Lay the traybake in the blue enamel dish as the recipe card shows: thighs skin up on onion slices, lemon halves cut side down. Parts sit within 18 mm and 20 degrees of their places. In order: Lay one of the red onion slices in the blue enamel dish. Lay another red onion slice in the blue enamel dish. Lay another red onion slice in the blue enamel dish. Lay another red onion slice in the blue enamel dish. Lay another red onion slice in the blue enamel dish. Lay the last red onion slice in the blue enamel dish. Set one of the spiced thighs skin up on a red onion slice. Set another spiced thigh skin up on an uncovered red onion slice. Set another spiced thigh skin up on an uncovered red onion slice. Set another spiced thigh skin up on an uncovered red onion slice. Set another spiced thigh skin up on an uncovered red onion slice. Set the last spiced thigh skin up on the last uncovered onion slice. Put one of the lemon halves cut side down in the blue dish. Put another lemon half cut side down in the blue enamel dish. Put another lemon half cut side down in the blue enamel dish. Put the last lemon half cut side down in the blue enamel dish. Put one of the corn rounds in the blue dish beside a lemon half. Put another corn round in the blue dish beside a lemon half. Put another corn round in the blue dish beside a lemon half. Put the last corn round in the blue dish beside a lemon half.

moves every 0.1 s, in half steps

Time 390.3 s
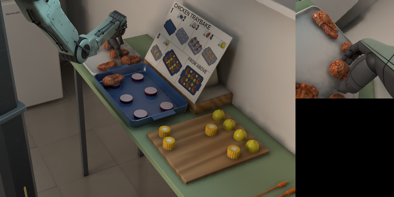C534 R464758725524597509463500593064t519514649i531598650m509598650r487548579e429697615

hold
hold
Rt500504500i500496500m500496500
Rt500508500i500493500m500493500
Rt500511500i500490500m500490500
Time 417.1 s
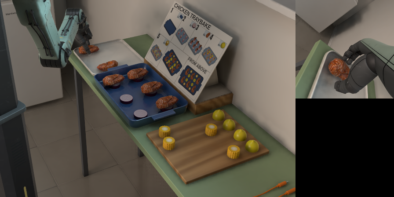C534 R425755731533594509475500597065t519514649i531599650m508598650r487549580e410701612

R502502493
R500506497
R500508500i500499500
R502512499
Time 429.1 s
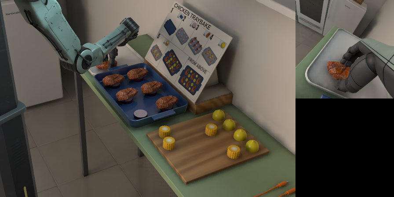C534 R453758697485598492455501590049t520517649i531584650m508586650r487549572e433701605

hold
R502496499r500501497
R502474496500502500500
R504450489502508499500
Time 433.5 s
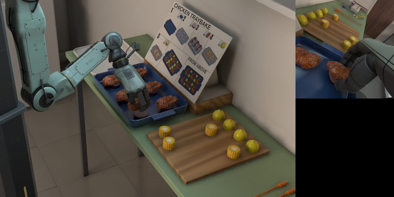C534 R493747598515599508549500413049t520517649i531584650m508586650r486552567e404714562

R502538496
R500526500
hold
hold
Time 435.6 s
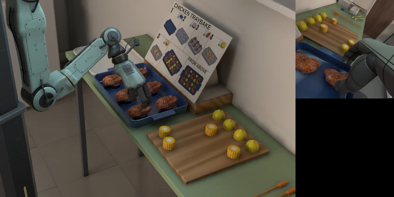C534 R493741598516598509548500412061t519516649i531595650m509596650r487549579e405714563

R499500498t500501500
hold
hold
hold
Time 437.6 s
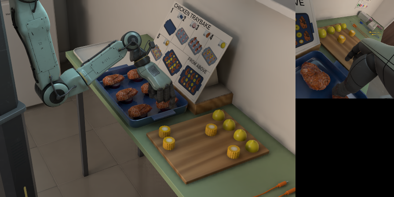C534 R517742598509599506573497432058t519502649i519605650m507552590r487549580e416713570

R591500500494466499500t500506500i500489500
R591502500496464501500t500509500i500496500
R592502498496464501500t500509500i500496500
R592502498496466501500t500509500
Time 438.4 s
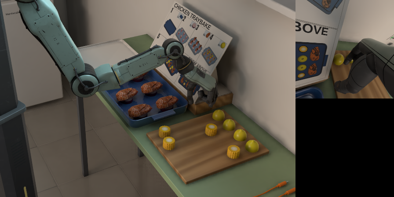C534 R556743597501600501598499479038t520515649i520590649m508552588r487549579e444706575

R577504498498470501500t500503500r500500501
R560504500498476501500
R543504501500484500500
R521502501
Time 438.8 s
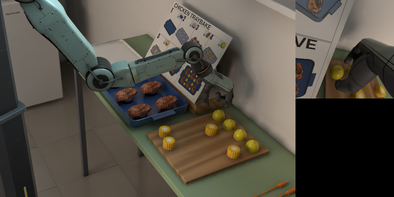C534 R570744597499600500600501497037t519517649i520594650m508552590r487549580e457699575

R506500501500498497500
hold
hold
hold
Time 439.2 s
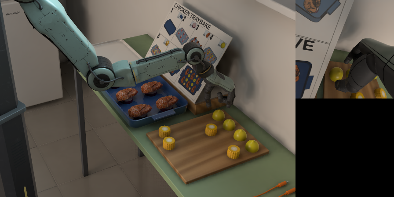C534 R571744597500600500600500498037t519518649i520594650m508552590r487549580e457699575

R504516502
R507530502
R506538501
R503538500
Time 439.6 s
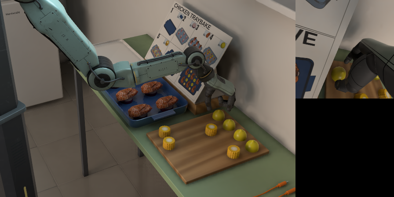C534 R572750597500600500600500498037t519518649i520594650m508552590r487549580e458699575

R500534500
R500524500
R500512500
R500504500
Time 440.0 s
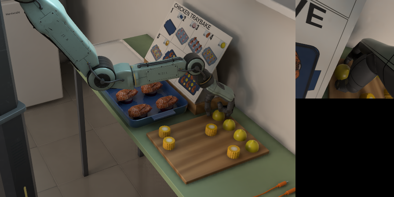C534 R572755597500600500600500498037t519518649i520594650m508552590r487549580e457699575

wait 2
Rt500502500i500498500
Rt500505500i500495500
Rt500509500i500492500
Rt500511500i500490500
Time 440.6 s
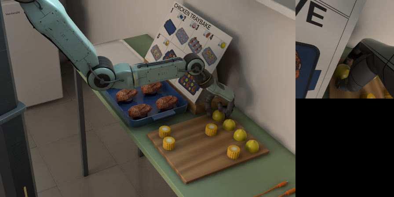C534 R572755597500600500600500498030t520522649i520590650m508552590r487549580e457699575

Rt500501500i500499500
Rt500503499i500495499m500500499r500500498
Rt501507498i501491498m500500496r500500496
Rt501509498i501490498
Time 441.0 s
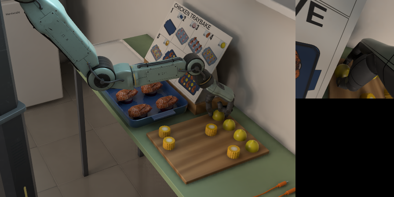C534 R572756597500600500600500498024t520526648i520586650m508552587r487549577e457699575

R498496501t500510499i501491499m500500496r500500496
R494476499500498500500m500500496r500500497
R485454497500496500500r500500497
R458450491498492501500i501490498m500500496r500501497
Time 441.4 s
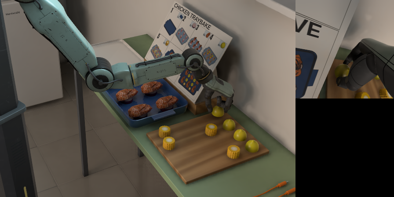C534 R569749597501600500600499500023t519527649i520586650m508552582r487549573e456700574

R430456488497488500500
R412466495497486500500m500500496r500501497
R403478505497484500500
R401490522497484500500t501509498i501491498m500501497r500501497
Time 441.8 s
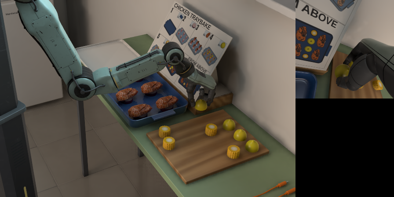C534 R550742596503600498599498511023t519526649i520585650m508552578r487550570e440707571

R404496538498484501500
R412498550500484503500
R418500561500484503500m500501499r500501499
R424500571500484503500
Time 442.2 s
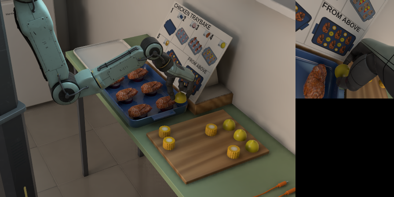C534 R531742608503600497597498523024t519526649i520585650m508554576r487551568e425712570

R429500577500484503500
R434500581501486502500
R436500582501486502500
R437500584501486502500
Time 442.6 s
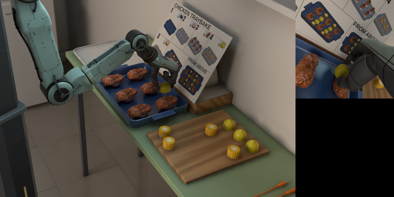C534 R516741626503600497594498533024t519526649i520585650m508554576r487552567e419713571

R439502582503486503500
R437502581503486503500
R435502578503486503500
R434506571503488503500
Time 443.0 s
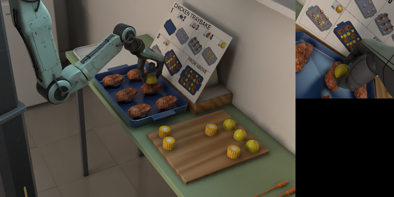C534 R502742644502600499590499543024t519526649i520585650m508554576r487552567e416713572

R436508561503488503500
R448510546503490503500
R460510530503494503500
R477508516
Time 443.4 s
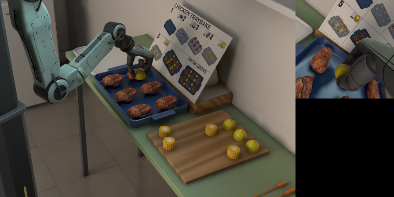C534 R491744653501600499588500548024t520526649i520585650m508554576r487552567e413713573

R491504505501498502500
hold
R502498499501500502500
hold
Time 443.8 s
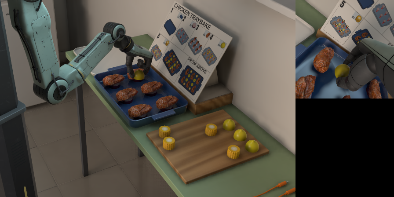C534 R491744653500600500588500548024t520526649i520585650m508554576r487552567e413713572

R500500500
R500516500
R500534500
R500544500500498500500
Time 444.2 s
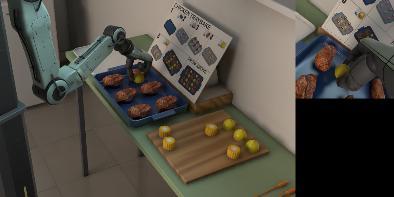C534 R491749653500600500587500548024t520526649i520585650m508554576r487552567e413713572

R498546501
R500540500
R500530500
R499518498
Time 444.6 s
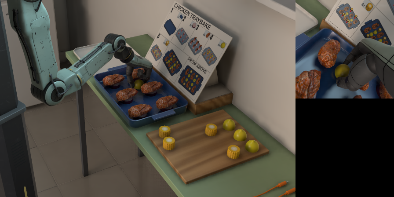C534 R491757653500600500587500549024t520526649i520585650m508554576r487552567e411714570

hold
R500500500
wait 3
R500502500t500506499i501495499
Rt500501500i500499500
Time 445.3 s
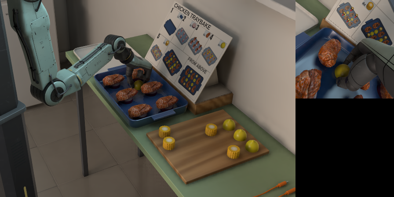C534 R491758653500600500587500549025t519526649i520585650m508554576r487552567e411714570

R500502500t500499500i500501500
hold
Rt500499500i500501500
R500496500t500499500i500501500
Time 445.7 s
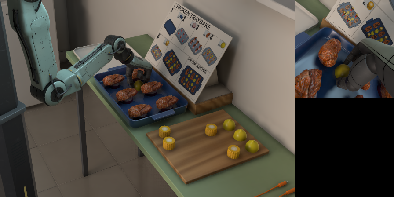C534 R491758653500600500587500549027t519524649i519587650m508554576r487552567e411714570

R500472500t500497500i500503500
R502448496
R512438477500504500500m500499505r500498505
R523442452500508500500i500501500m500498509r500499506
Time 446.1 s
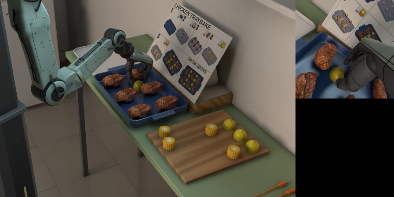C534 R492749651500600501588500548031t519522649i519590650m508554577r487551569e412714571

R536460428498510501500m500498509r500499506
R548482413498510501500m500500507r500499506
R554494408500512500500m500500505r500499506
R558498410499514498500r500499505
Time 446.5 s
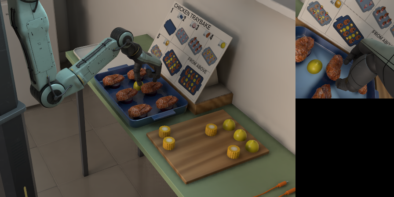C534 R502743633500600501591500541031t519522649i519591650m508552588r487549577e411714568

R562498415497514500500m500500502
R567500418497512500500
R574500423499512498500
R579500426499512498500
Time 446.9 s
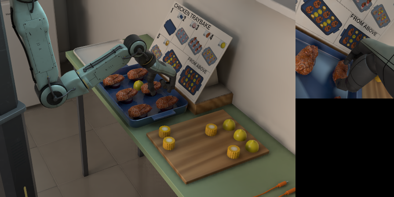C534 R517743615500600501595500532031t519522649i519591650m508552589r487549580e415713568

R581500432499512498500
R585500440499512498500
R590500443499512498500
R593498446499512498500
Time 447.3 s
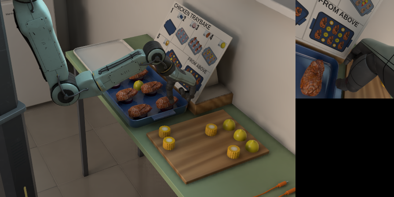C534 R535743600499600501597500523031t519522649i520591650m508552589r487549580e428711569

R595498452499512498500
R595500455499512498500
R598500458499510498500
R597500461499510498500
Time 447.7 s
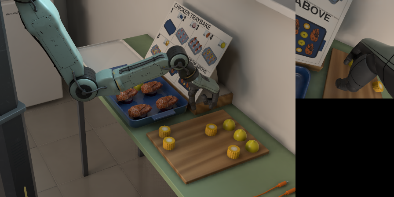C534 R557743590499600500599501515031t519522649i520591650m508552589r487549580e445706569

R594502463499510498500
R587504467500510497500
R570504475499508496500
R550504485
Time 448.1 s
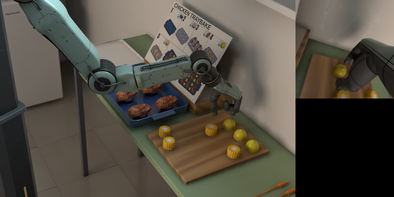C534 R575744582499600500600501508031t519522649i519591650m508552589r487549580e461697568

R525502495499502498500
R507500499
hold
hold
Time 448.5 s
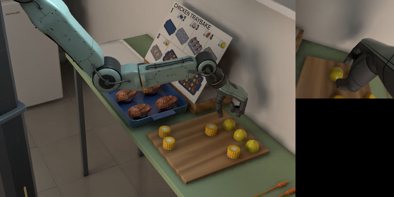C534 R579744581499600500600501508031t519522649i519591650m508552589r487549580e464695568

R503516503t500496500i500504500
R508532504
R507538502
R504538502
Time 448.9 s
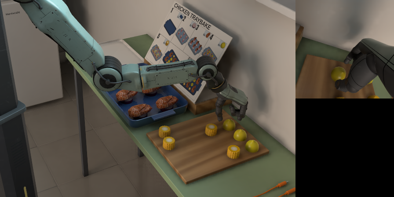C534 R580750581499600500600501508036t519518649i519594650m508552589r487549580e465695568

R500534500
R500524500
R498512501
R498504501
